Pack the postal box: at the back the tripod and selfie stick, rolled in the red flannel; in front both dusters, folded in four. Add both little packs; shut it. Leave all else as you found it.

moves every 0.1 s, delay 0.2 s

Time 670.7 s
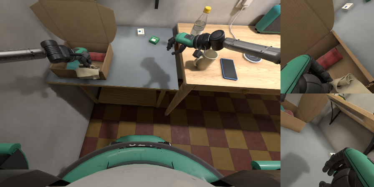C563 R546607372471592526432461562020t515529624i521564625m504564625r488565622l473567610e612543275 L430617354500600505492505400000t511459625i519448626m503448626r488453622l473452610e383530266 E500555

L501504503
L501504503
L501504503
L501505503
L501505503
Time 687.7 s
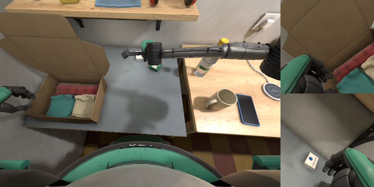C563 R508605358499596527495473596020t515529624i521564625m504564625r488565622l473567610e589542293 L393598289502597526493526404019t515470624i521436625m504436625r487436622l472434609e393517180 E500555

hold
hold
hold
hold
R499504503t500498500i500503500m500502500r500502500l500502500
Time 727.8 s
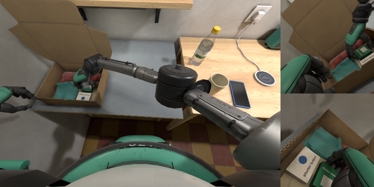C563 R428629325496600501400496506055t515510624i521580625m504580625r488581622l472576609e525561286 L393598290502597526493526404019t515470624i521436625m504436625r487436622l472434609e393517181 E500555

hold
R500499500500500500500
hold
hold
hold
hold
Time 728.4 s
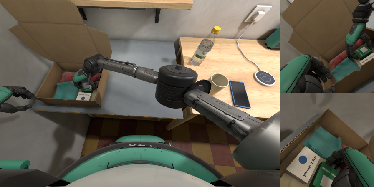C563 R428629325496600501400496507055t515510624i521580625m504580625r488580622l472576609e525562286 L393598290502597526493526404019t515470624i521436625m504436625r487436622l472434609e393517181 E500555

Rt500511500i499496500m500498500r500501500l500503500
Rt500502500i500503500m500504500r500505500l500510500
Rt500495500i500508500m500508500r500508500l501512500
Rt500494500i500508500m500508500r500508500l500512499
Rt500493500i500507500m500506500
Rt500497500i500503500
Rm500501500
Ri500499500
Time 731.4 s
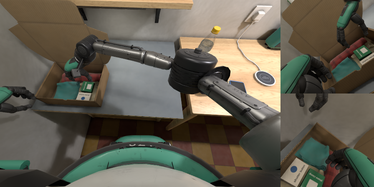C563 R430609325495600500401495510070t515504625i521589626m504589625r488590622l473592608e534555293 L393598290502597526493526404019t515470624i521436625m504436625r487436622l472434609e393517181 E500555

R523489502492512503500
R522490501491512503500e529497507
R521490502491512503500
R521491502492512502500
R520492501492512502500
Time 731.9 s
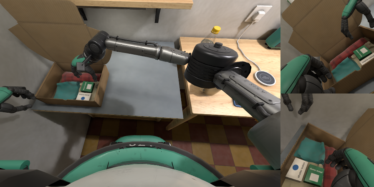C563 R439604325489599489405492529070t515504625i521589626m504589625r488590622l473592608e546554297 L393598290502597526493526404019t515470624i521436625m504436625r487436622l472434609e393517181 E500555

R520492501491512503500
R520494501491512503500
R519495501492512503500
R518496501492511502500
R517497501492511503500
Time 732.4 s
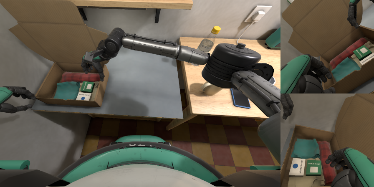C563 R449600325480595478414494551070t515504625i521589626m504589625r488590622l473592608e560555297 L393598290502597526493526404019t515470624i521436625m504436625r487436622l472434609e393517181 E500555

R518498502492512506500e523504495
R519499502492512508500
R520500502492511509500
R520500502493511510500
R520500503493512510500
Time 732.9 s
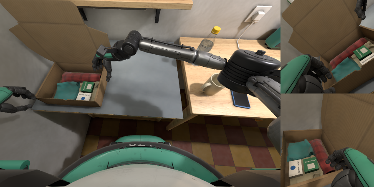C563 R458599326464589470428494569070t515504625i521589626m504589625r488590622l473592608e572558295 L393598290502597526493526404019t515470624i521436625m504436625r487436622l472434609e393517181 E500555

R520500504492512510500
R519501504492512510500
R518501504493512510500
R517501505493512510500
R515500506493512510500
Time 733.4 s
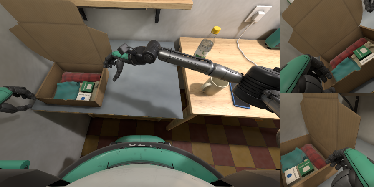C563 R468599328442576470447493584070t515504625i521589626m504590625r488590622l473592608e586564287 L393598290502597526493526404019t515470624i521436625m504436625r487436622l472434609e393517181 E500555

R513501505493511510500
R511502505493511509500
R508501506492512509500
R506501506493512510500
R504502507495511510500
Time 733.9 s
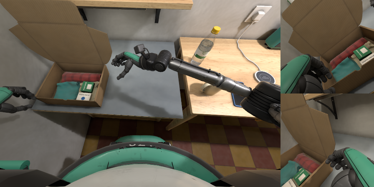C563 R475599331424560476467497594070t515504625i521589626m504590625r488590622l473592608e593570278 L393598290502597526493526404019t515470624i521436625m504436625r487436622l472434609e393517181 E500555

R501503508498511510500
R500503509499511510500
R500503511499511510500
R501503513499511510500
R500504514500510510500
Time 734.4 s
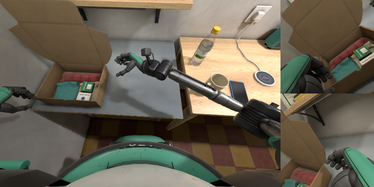C563 R475599336410543489488499599070t515504625i521589626m504590625r488590622l473592608e592580268 L393598290502597526493526404019t515470624i521436625m504436625r487436622l472434609e393517181 E500555

R500505515500510510500
R500504514499510509500
R501503508499507506500
hold
hold
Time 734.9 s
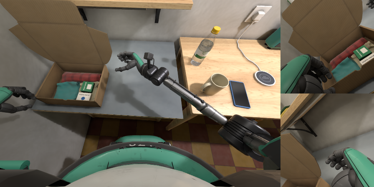C563 R475600344404527506506500600070t515504625i521589626m504590625r488590622l473592608e583591259 L393598290502597526493526404019t515470624i521436625m504436625r487436622l472434609e393517181 E500555

hold
R496499502
R492499505
R491500506
R491500505
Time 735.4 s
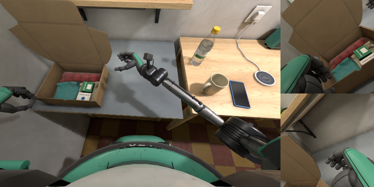C563 R474600345404526507507500600070t515504625i521589626m504590625r488590622l473592608e580592257 L393598290502597526493526404019t515470624i521436625m504436625r487436622l472434609e393517181 E500555

R491500503
R491500502
R491499502
R491500502
R490500501
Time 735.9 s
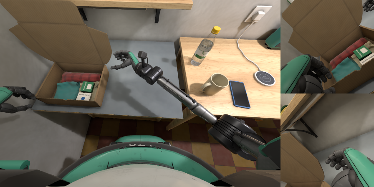C563 R469600347404525507507500600070t515504625i521589626m504590625r488590622l473592608e575593260 L393598290502597526493526404019t515470624i521436625m504436625r487436622l472434609e393517181 E500555

R490499501
R490500500e493500505
R490500500e494500504
R494500500e495500502
Re497500500
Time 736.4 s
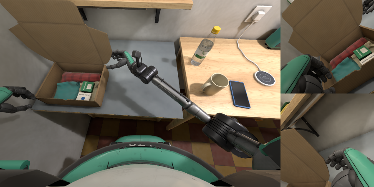C563 R464600347404526507507500600070t515504625i521589626m504590625r488590622l473592608e571593261 L393598290502597526493526404019t515470624i521436625m504436625r487436622l472434609e393517181 E500555

hold
R500500500
hold
R500500498
R500500496500499500500
R501500495
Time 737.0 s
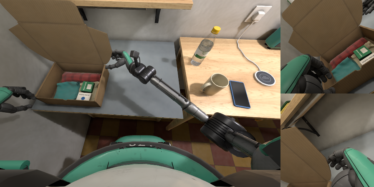C563 R463600348404526507507500600070t515504625i521589626m504590625r488590622l473592608e569593262 L393598290502597526493526404019t515470624i521436625m504436625r487436622l472434609e393517181 E500555

R501499495
R500500494
R500500494
R500500494
R500499494
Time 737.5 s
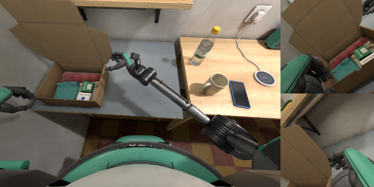C563 R463601345404526506506500600070t515504625i521589626m504590625r488590622l473592608e570594260 L393598290502597526493526404019t515470624i521436625m504436625r487436622l472434609e393517181 E500555

R499499494
R499500494m500499500
R499500494
R498499494
R498499494
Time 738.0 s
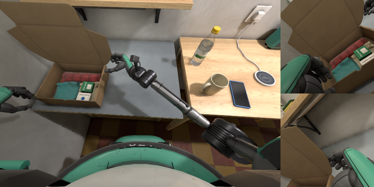C563 R463601342404526506506500600071t515504625i521590625m504590625r488590622l473592608e570595257 L393598290502597526493526404019t515470624i521436625m504436625r487436622l472434609e393517181 E500555

R498500494i499498500
R497500494m501498500
R497500494
R496500494
R496500494m500498500
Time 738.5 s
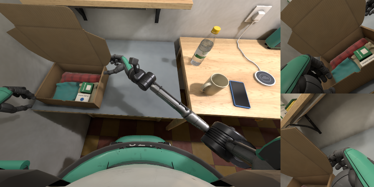C563 R462601339404526506506500600070t515504625i520590625m504590625r488590622l473592608e569597254 L393598290502597526493526404019t515470624i521436625m504436625r487436622l472434609e393517181 E500555

R496500494i501499500
R496499495
R496499495m500498500
R496500496i500499500
R495500496
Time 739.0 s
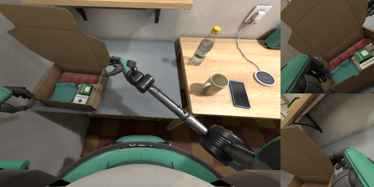C563 R460600336404526506506500600070t515504625i521589625m504590625r488590622l473592608e568598252 L393598290502597526493526404019t515470624i521436625m504436625r487436622l472434609e393517181 E500555

R495500496
Rm499498500
hold
hold
L503504504499501500500t500504500i500496500m500497500r500496500l500496500
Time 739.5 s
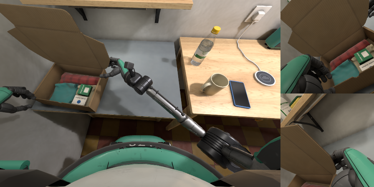C563 R458601335404526506506500600070t515504625i521589625m504589625r488590622l473592608e566599250 L393598290502597526493526404019t515470624i521436625m504436625r487436622l472434609e393517181 E500555

L506509508t500508500i500492500m500492500r500492500l500492500
L507511510498501500500m500493500
L507510509498501500500
L508509508498502500500
Rm501499500 L508509507
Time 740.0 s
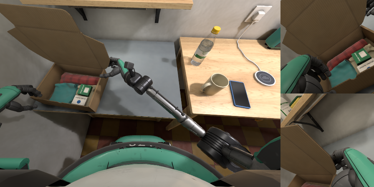C563 R458601335404526506506500600070t515504625i521589625m504589625r488590622l473592608e566599250 L396602293502597523491524403033t515477624i521429625m504429625r487429622l472427609e390520184 E500555

L508509506499501500500
L508508505498501500500
L508508503
L509508502499501501500
L509508502499501501500
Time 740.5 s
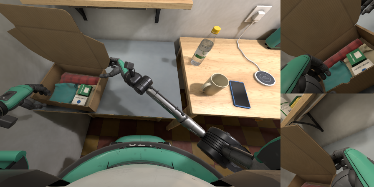C563 R458601335404526506506500600070t515504625i521589625m504589625r488590622l473592608e566599250 L400607296503598520489520403034t515478624i521429625m504429625r487428622l472426609e387529187 E500555

L509508502498501500500
L509507502
L510507501499501500500
Rm499499500 L510507500499502500500
Ri500500501 L510507501498501500500
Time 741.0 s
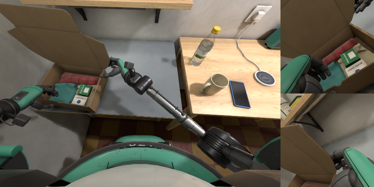C563 R458601335404526506506500600070t515504625i521589625m504589625r488590622l473592608e566599250 L405611297502598518487518402034t515478624i521429625m504429625r487428622l472426609e386535188 E500555

L509506501498501500500
L510505501
Ri500500499m500499501 L510505500
L509504500
L509504499499500500500
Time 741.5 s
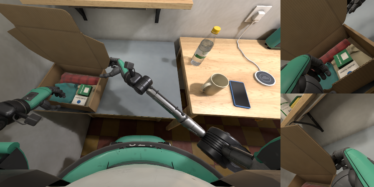C563 R458601335404526506506500600070t515504625i521589626m504589625r488590622l473592608e566599250 L410615298502599516485516402034t515478624i521429625m504429625r487428622l472426609e385538191 E500555

L510505499
Rm501499500 L510504499
Rm501499499 L509504499
L509504499
L510504498499501500500e497500504
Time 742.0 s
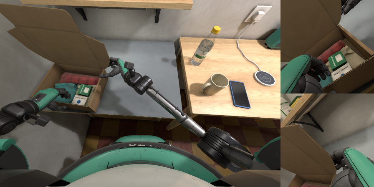C563 R458601335404526506506500600070t515504625i521590625m504590626r488590622l473592608e566599250 L415617297502599515485515402034t515478624i521429625m504429625r487428622l472426609e386543191 E500555

L510503498e496498506
L509503498e498500504
L509502498e499501502
L509501498e499501503
L506501498e499500502
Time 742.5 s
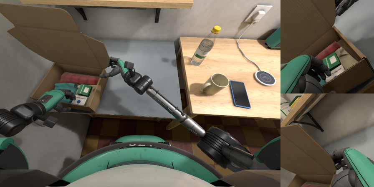C563 R458600335404526506506500600070t515504625i521590625m504590625r488590622l473592608e566599250 L420619296502599514484514402034t515478624i521429625m504429625r487428622l472426609e385544192 E500555

Le500500500
Rm499498500
hold
Lt500497500i500503500m500503500r500503500l500503500
Lt500495500i500505500m500505500r500505500l500505500
Li500505500m500505500r500505500l500505500
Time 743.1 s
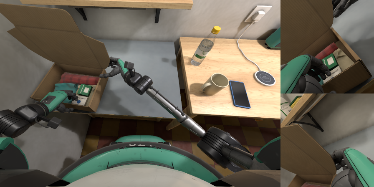C563 R458600335404526506506500600070t515504625i521590625m504590625r488590622l473592608e566599250 L422619296502599514484514402034t515478624i521429625m504429625r487428622l472426609e385544193 E500555

Rm500498500 Lt500496500i500505500m500505500r500506500l500505500
Lt500496500i500505500m500505500r500506500l500505500
Li500505500m500505500r500506500l500505500
Lt500496500i500505500m500505500r500506500l500506500
Lt500496500i500505500m500505500r500506500l501506500
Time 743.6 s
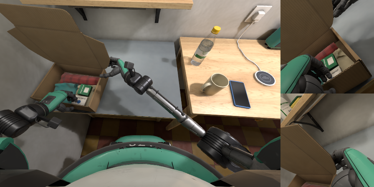C563 R458600335404526506506500600070t515504625i521590625m504590625r488590622l473592608e566599250 L422619296502599514484514402020t515471624i521436625m504437625r487437622l472434609e385544193 E500555

Lt500496500i500505500m500505500r500506500l501506500
Lt500496500i500506500m500505500r500506500l500506500
Rm501498500 Lt500496500i500506500m500506500r500506500l500505500
Lt500501500i500506500m500506500l500505500
Lt500496499i500502499m500501499r500504500l500504500
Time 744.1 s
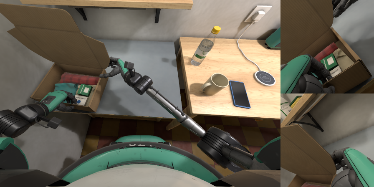C563 R458600335404526506506500600070t515504625i521590625m504590625r488590622l473592608e566599250 L422619296502599514484514402008t515467625i521444626m504444626r487446622l472443609e385544193 E500555

Lt501488496i500505497m500501498
Lt502478492i499508495m500502497
Lt503472488i499511494m500505497r501503498
Rm499498500 Lt503474489i499509496r501503498l501502499
Li500510496r501506497l501503499
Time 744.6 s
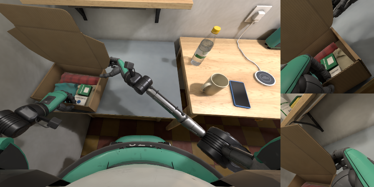C563 R458600335404526506506500600070t515504625i521590625m505590625r488590622l473592608e566599250 L422619295502599514484514402000t515464624i520450623m504449623r487449623l472448610e385544193 E500555

Lr501505497
L500500501
L500502501r501505498
L500504501r501504498
L500505501t503474489
L500505501
Ri500499501m500497501
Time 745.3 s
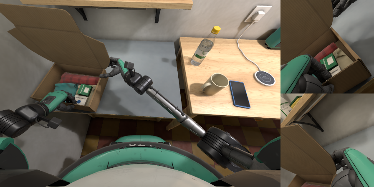C563 R458600335404526506506500600070t515504625i521590625m504590625r488590622l473592608e566599251 L422620296502599514483514402000t515463624i522451624m504450623r488450622l472448609e384544194 E500555

L500505501
Rm501497500
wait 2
R500501499i500499500
R502502498 Li498510495r500503499
R503503497
R503503497499500499500i500498499
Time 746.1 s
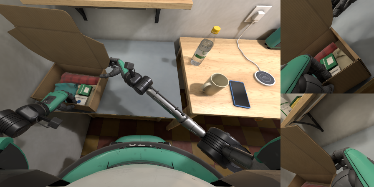C563 R458601334404526506506500600070t515504625i521590626m504590626r488590622l473592608e566599250 L422620296502599514483514402000t515463624i522451624m504450623r488450621l472448609e384544194 E500555

R503504497m499496499
R503504497
R502503496
R501503496
R501503496
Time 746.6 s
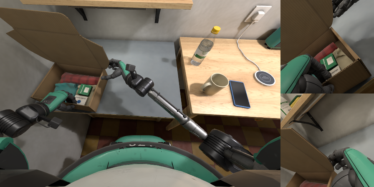C563 R460602333404526506506500600070t515504625i521589625m504590625r488590622l473592608e567599249 L422620296502599514483514402000t515463624i522451624m504450623r487450622l472448609e384544194 E500555

R501502496i500498501m499495500
R501502496 Lt504474489l502503499
R501502496
R501502496m500493499
R500501496
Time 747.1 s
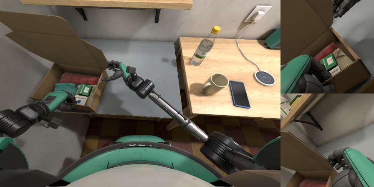C563 R460602331404526506506500600072t515504625i521590625m504591625r488590622l473592608e568599247 L422620296502599514483514402000t515463624i522451624m504450623r487450622l472449609e384544194 E500555

R499500496i499496500m500492499
R499499495
R499499495
R498498496
R498498496m501493500
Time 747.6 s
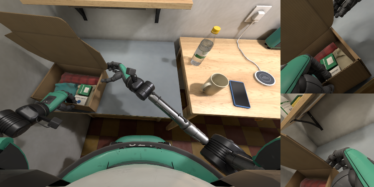C563 R460602329404526506506500600070t515504625i521590625m503590625r488590622l473592608e568600245 L422620296502599514483514402000t515463624i522451624m504450623r487450622l472449609e384544194 E500555

R498497496
R497496495i501497500
R497495495i501497500
R497496496
R496496496
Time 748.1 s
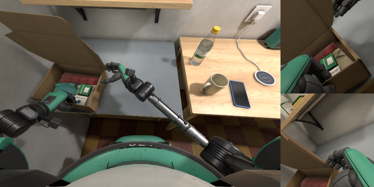C563 R460600327404527506507500600069t515504625i521589625m504588625r488590622l473592608e567600243 L422620296502599514483514402000t515463624i522451624m504450623r487450622l472449609e384544194 E500555

R496496497m501496500
R497497498
Rm501497500
hold
hold
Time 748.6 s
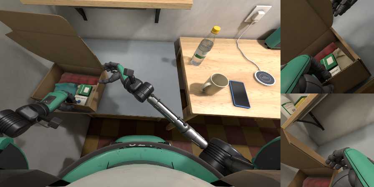C563 R459599326404527506507501600069t515504625i521588625m504588625r488590622l473592608e566601242 L422620296502599514483514402000t515463624i522451624m504450623r487450622l472449609e384544194 E500555

R498499499i500499501m500498500
R497498498
R495498496
R494497496i501498500
R493497496501499501500m501498500
R493497496
R494498496i501497500
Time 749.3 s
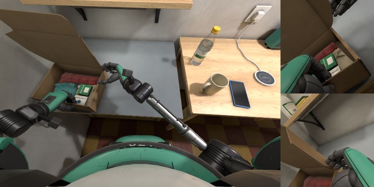C563 R458598325404527507507501600070t515504625i521590626m504589625r488590622l473592608e565601241 L422620296502599514483514402000t515463624i522451624m504450623r487450622l472449609e384544194 E500555

R494498497
R494497498 Lt505474489i498511495
R493497498
R493497498i500497500
R493498499
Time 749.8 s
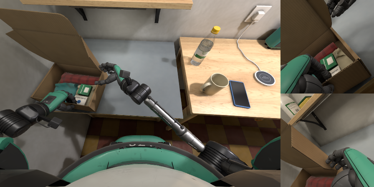C563 R456597323404526507507500600070t515504625i521590625m504588625r488590622l473592608e563601240 L422620296502599514483514402000t515463624i522451624m504450623r487450622l472449609e384544194 E500555

R493498499i501496500m500501500
R493498499m499502500
R493498500i501495500
R493498500
R493499500i501496500
